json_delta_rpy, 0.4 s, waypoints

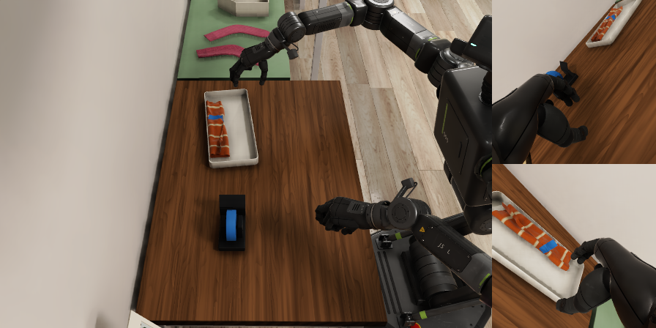R 626 -381 118, 18 -1 -98, 97 17 17, 74, tips 15 3 125, 24 92 126, 7 91 125, -10 40 66, -21 39 59. L 442 185 103, 22 -15 -96, -83 50 -27, 43, tips 15 -18 124, 24 -75 125, 6 -76 125, -10 -40 66, -22 -39 59. Base. Camera 683 863 1078, -2 -68 -74, -100 5 -1

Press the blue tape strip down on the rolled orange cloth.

{"done": true}
